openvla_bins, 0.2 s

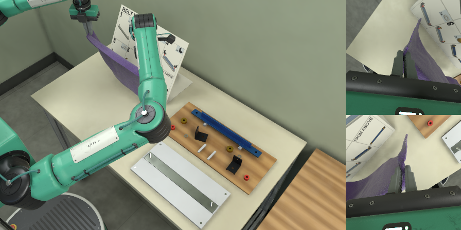R -93 -176 1257, 1 61 79, 24 77 -60, 8. L -362 -363 1411, 1 61 79, 99 9 -8, 4. Base. Camera 1131, -1 -62 -79

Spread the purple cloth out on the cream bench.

128 128 128 128 128 128 13 128 128 128 128 128 128 0 128 128 128
